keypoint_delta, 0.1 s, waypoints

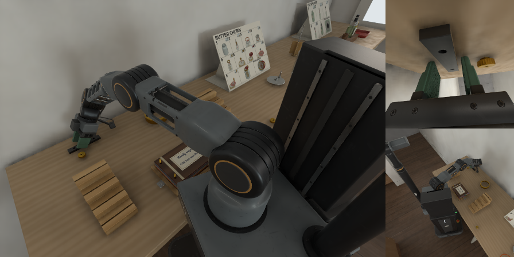R -456 574 555, -42 82 -39, 68 0 -73, 38. Base. Camera 1445, 0 67 74, 100 1 0

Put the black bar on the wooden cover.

R500499500526501473474501528 B500500500
